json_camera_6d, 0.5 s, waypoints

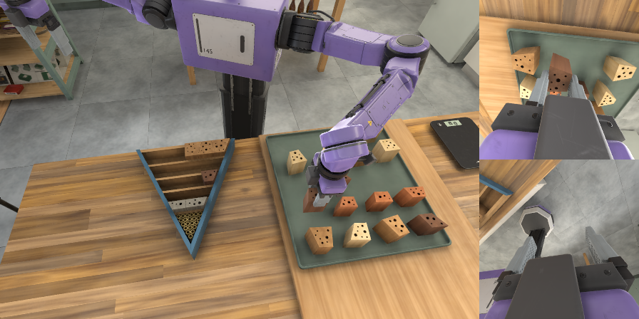R -521 -313 739, 0 56 83, -95 -24 17, 94. L 199 89 687, 0 57 82, -6 -82 57, 38. Base. Camera 787, 0 -56 -83
{"right": {"position": [-0.521, -0.313, 0.739], "rotation": [-0.297, 0.790, -0.536, -0.955, -0.244, 0.169], "gripper": 0.094}, "left": {"position": [0.199, 0.089, 0.687], "rotation": [-0.998, 0.048, -0.035, -0.059, -0.823, 0.565], "gripper": 0.038}, "base": [0.000, 0.000, 0.000]}

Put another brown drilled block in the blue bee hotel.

{"right": {"position": [-0.521, -0.313, 0.739], "rotation": [-0.296, 0.790, -0.536, -0.955, -0.244, 0.169], "gripper": 0.094}, "left": {"position": [0.004, 0.027, 0.699], "rotation": [-0.994, 0.092, -0.058, -0.108, -0.822, 0.559], "gripper": 0.028}, "base": [0.000, 0.000, 0.000]}
